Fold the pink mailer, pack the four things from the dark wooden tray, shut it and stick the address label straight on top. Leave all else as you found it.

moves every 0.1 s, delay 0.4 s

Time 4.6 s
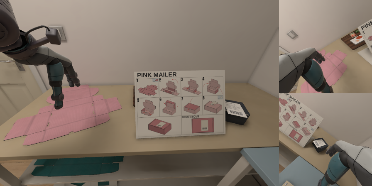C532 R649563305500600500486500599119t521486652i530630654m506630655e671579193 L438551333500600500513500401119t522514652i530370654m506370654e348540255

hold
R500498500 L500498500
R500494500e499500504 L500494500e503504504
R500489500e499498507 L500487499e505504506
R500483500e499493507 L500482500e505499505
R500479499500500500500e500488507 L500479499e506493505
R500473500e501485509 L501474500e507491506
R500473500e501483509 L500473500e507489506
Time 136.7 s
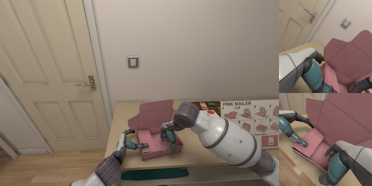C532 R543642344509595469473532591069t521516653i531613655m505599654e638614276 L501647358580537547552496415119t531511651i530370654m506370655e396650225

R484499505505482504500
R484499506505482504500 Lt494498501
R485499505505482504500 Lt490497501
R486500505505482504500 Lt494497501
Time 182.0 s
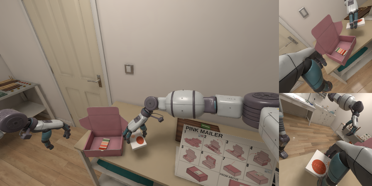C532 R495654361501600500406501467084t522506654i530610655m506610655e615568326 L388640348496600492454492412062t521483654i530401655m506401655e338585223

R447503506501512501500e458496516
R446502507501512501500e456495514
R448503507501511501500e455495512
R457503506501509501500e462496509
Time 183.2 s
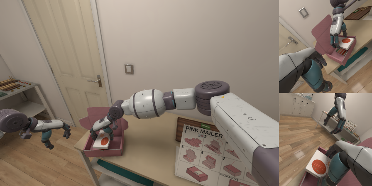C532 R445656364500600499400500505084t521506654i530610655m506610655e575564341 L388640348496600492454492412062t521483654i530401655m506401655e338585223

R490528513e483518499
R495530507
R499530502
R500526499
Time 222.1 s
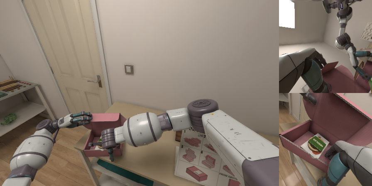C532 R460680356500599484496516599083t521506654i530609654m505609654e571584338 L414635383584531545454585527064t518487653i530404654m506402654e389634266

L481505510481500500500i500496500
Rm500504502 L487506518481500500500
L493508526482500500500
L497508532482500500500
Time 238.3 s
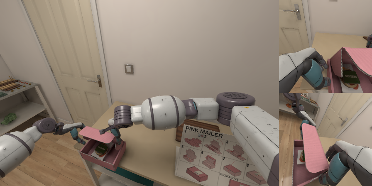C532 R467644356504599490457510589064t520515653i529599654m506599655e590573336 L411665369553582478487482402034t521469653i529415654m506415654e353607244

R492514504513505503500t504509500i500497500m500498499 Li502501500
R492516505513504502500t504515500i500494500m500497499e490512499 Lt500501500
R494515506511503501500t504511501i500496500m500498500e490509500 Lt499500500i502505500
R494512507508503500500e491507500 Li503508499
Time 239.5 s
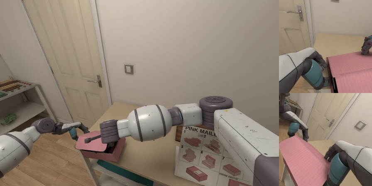C532 R458648360495599511476488596068t514510652i529598654m506597654e581579337 L409664370553583480490483402037t521469653i527408655m506415654e352607244

R504513502500503502500 Li503519496
R505513502500503503500
R506513502500503503500 Li501517496
R506513502500503503500
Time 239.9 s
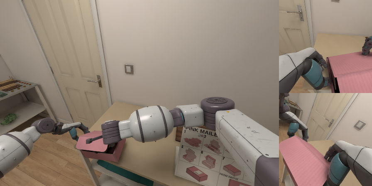C532 R459649359493599511476488596068t514510652i529598654m506598654e582580337 L409665370553583480490483402037t521469653i529410655m506415654e352607244

R506512502500502503500 Li501510497
R505512501500502503500e507506495 Li501506498
R505512500500503503500i500497500 Li501503499
R506511500501503504500t505508500i500496500m500499500 Li501500500
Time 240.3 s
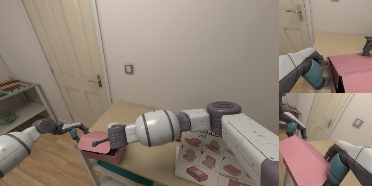C532 R463653358486598513477484596066t515512652i530598654m506598654e590584333 L410665369553583480489483402031t521469653i531422654m506415654e353607244

R506511500501502504500t504506500 Li501499501
R505510500500501503500t502504500i500498500 Li501497501
R504509500t501502500i500499500 Li500495501
R503508500499501500500t501501500 Li500494501
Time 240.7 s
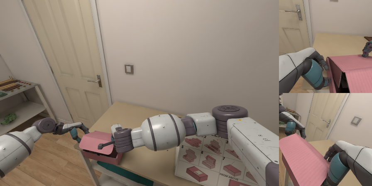C532 R465656358480597514479482596062t517515653i530597654m506597654e595586331 L410665369553582479488482402029t521469653i531424652m506415654e353607244

R501506500499501500500i500499500m500499500 Li500493502
Ri500499500m500499500 Li499493502
Rt502501500 Li499494501
L500501501t500501500i498494501m500499500
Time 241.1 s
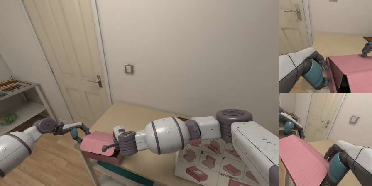C532 R467658358476596515481480596061t519517653i530598654m506598654e599589328 L411665369553582479488482402030t521469653i532422653m506415654e353607245

L494499502t500505500i499491500m500495500
L488499503500500499500t500508500i499488500m500492500
L489503503501500494500t500511500i500490499m500490500
Ri499500500 L495510501501501489500t500511500i500492500m500489500
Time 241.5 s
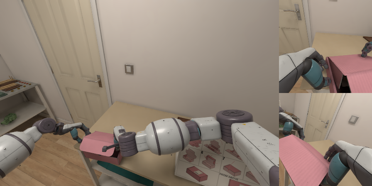C532 R467658358476596516481480596062t519516653i530598654m506598655e599590328 L411665369553582478487482402033t521469653i530415655m506415654e353607244

L499513501501501486500t500511500i500492500m500489500
L500513501502501486500t500511500i500491500m500489500
Ri500499500 L500513501502501486500t500512500i500490500m500489500
L500513501501501486500t500512500i500490500m500489500
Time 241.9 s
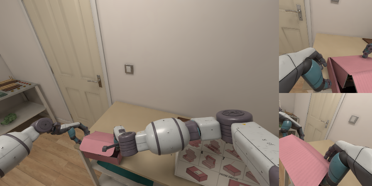C532 R467658358476596515481480596062t520515653i530598654m506598655e599590328 L408665370557579479486484402054t521478653i529403654m506405654e353608244

L500513501501501486500t501512500i500489500m500489500
L501513501502501486500t501511500i500489500m500489500
L501513501501501486500t500511500i500489500m500489500
L501513501501501486500t500510499i500491500m500489500
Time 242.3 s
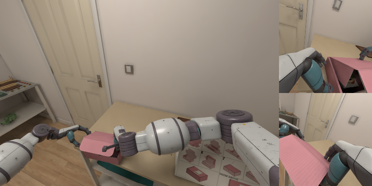C532 R467658358476596515481480596063t520515653i530598654m506598655e599590328 L408670370572566480481490402080t521492653i530391655m506391655e358616244

L500510502501501489500t500509499i500494500m500491500
L500508501501501492500i500495499
hold
L500502500
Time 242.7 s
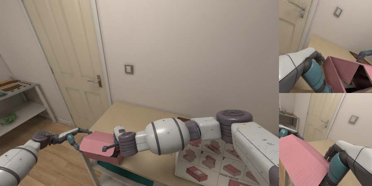C532 R467658358476596515481480596063t520515653i530598654m506598655e599590328 L409674370584551480478497402110t521507653i530376655m506377655e366624246

hold
hold
hold
hold
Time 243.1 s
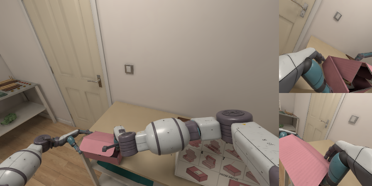C532 R467658358476596515481480596063t520515653i530598654m506598654e599590328 L409676371588542480477500403119t521514652i530370654m506370655e372629249

L500500499
L500499499
Le497497500
hold
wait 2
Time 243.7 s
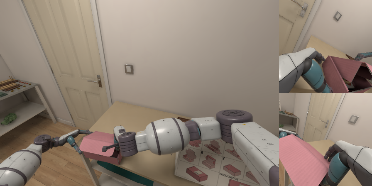C532 R467658358476596515481480596063t520515653i530598654m506598655e599590328 L409676370588543479477500403119t521514652i530370653m506370655e371629249

Lt500502499i500496498m500498499
Lt500511495i500486493m500491495
Lt498521489i500478486m500481488
Lt501525483i500473480m500474481
Lt499519485i500485486m500483485
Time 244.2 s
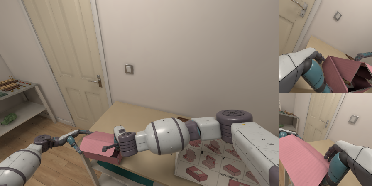C532 R467658358476596515481480596063t520515653i530598654m506598654e599590328 L409676371588543479477500403119t521514652i530370653m506370655e371628249

Lt500511488i500492490m500490490
Lt500508491i500498496m500495494
Lt501503496
hold
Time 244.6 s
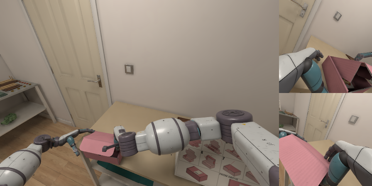C532 R467658358476596515481480596063t520515653i530598654m506598654e599590328 L409676371588543479477500403119t521533642i530349640m505352643e371628249

L506501499
L516500496500500499500
L523500494
L524500494
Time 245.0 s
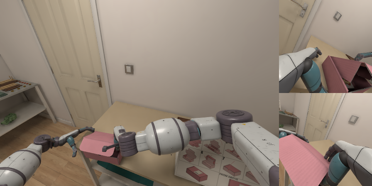C532 R467658358476596515481480596063t520515653i530598654m506598654e599590328 L409676371588543479477500403119t521544630i530341631m505341632e371628249

L521500495
L516500496
L510501498
hold
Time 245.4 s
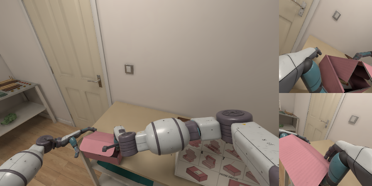C532 R467658358476596515481480596063t520515653i530598654m506598654e599590328 L415676369588542479477500403119t522545630i530341631m505340631e371630247

Lt501499500
L503501500
Lm500500501
Lt501495504i500503504m500503504
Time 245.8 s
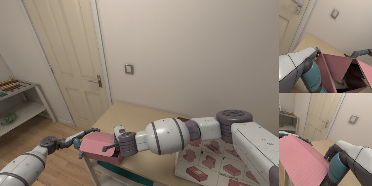C532 R468658359476596515481480596063t519515653i530598654m506598655e599590328 L421676367588542479477500403119t521545630i530341631m505340631e372631244

Lt501494505i500505505m500505505
Li500505505m500505505
L503501501500498500500i500506505m500505505
Li500505505m500505505
Li500505505m500505505
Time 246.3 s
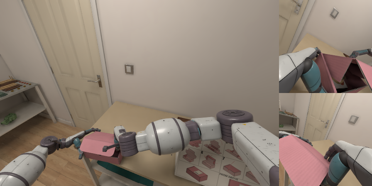C532 R468658358476596516481480596063t519515653i530598654m506598655e599590328 L421676367588542478476500403119t520545629i530341631m505340632e372631244

Lt502500499i500500499m500506504
Lm500506504
Lm500506504
L503501500m500505504
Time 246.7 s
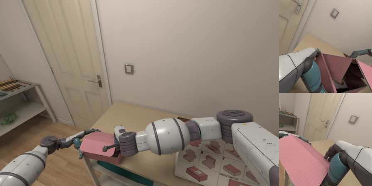C532 R468658359476596516481480596063t519515653i530598654m506598655e599590328 L421676367588542478476500403119t520544631i530347638m505347639e372631244

Li500499500m500499500
Lt501495505i500503502m500502500
Lt501490508i500508504m500505500
Lt501486510i500511505m500507501
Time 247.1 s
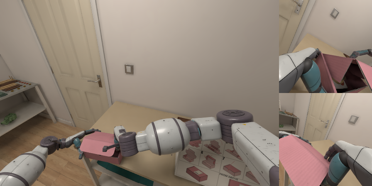C532 R468658358476596516481480596063t519515653i530598654m506598655e599590328 L421676367588542479476500403119t520545629i530347637m505354645e372631244

Lt501487508
Lt502487508i500507505m500508504
Lt502492505i500504503m500506503
Lt502496502i500502502m500504502
Lt502498501i500501501m500503501
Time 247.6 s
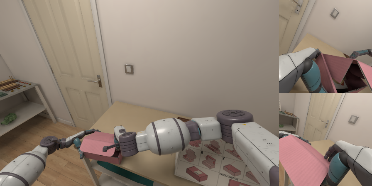C532 R468658358476596516481480596063t519515653i530598654m506598655e599590328 L421676367588542479476500403119t520541634i530353639m505356645e372631244

R499504501 L504502502
R499504505 L505502505
R500503509 L506501509t502495503m500502501
R502503514e500495503 L507501513i500501501
R502504516e500494503 L507502516
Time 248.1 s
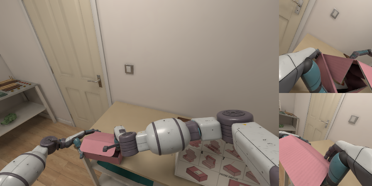C532 R468658359476596516481480596063t519515653i530598654m506598655e600590328 L421676368588542479477500403119t520541633i529351640m506357646e372631244

R502504516 L507502517t502494504i500503501m500503501
R502503516 L507501517
R502503517 L508502516t501493505i500504502m500503501e506497515
R502503515 L507501515e505497513
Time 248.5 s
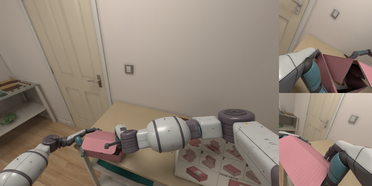C532 R469658362476596515481480596063t518515652i530598654m506598654e600588328 L422676371588542479477500403119t520542632i529351640m506357647e373631247

R501504511 L506501512t501492506i500504502m500504501
R500504507 L505502507t502491506
Lt501493505i500502502m500503501
Lt502495503i500500501m500502501
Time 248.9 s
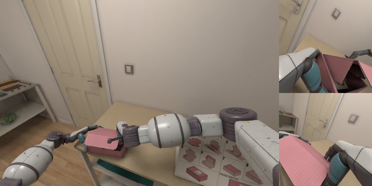C532 R470658369476596515481480596063t518515652i530598654m506598655e601587328 L424676378588542479477500403119t520541632i529352640m505357647e376631254

hold
Rm500499500
R499503500499496498500t501501500
R501502500498491495500t500499500i500501500m500501500
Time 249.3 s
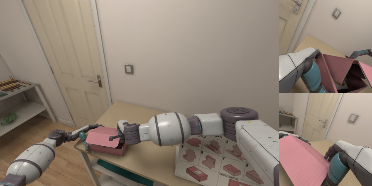C532 R471658371476596515481480596063t518515652i530598654m506598654e602586328 L425676380588542479477500403119t520541633i529351641m506357647e378630257

R503502501497487492500e501477507 Lt501493505i500504502m500503501
R504501501497485491500t500499500m500501500
R504500501497485492500t500499500i500501500m500501500 Lt501492506i500505502m500504501
R505500501497486492500t500499500m500502500 Lt501495503i500502501m500503500
R505499501498486492500t501495500i501504500m500506500
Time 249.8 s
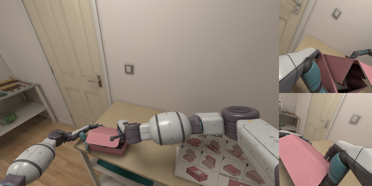C532 R472658371478597514475481595065t519514652i529599654m506599654e603584328 L425676380588542479477500403119t520541632i529351641m506357647e378630257

R505499502499487492500t502492500i501508500m500509500e497475507
R505499502499487493500t502490500i501512500m500511500e497475506
R505499502497487495500t502490501i501514500m500511500e499477504
R503497501495492496500t501490501i501515499m500511500e496479504
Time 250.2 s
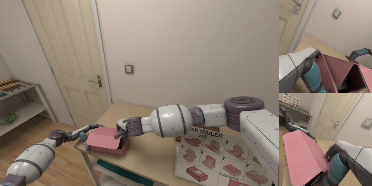C532 R474658371488599508454488588069t518512652i529603654m506600654e603574331 L425676380588542479477500403119t520540634i530353641m506358647e378630257

R501497499494499495500t501490500i501515498m500511500
R499496498493504494500t501491500i501513498m500510500
R498497497493506494500t501495500
R498496497494506494500
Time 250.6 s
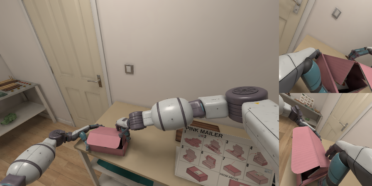C532 R477657372497600504435495576096t520500653i530619654m506614655e602563333 L425676380588542479477500403119t520540633i530353641m506358647e378630257

R498497497494505495500i501497501
R499497497494505495500i501495502
R499497497494504495500i501493503
R498497497494504495500i501491503 Lt500498502m500502501
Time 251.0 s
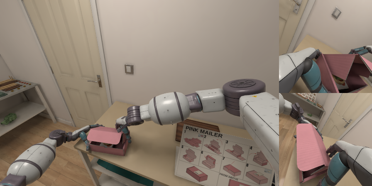C532 R477656371503600496439505579119t521490653i530635652m506625655e598559335 L425676380588542479477500403119t521539634i530353641m506359647e378630257

R498497498495504496500i501490504
R497497498494505496500
R496497499492508495500i500496501e482493506 Li500501501m500502501
R494496500492509495500e480493506
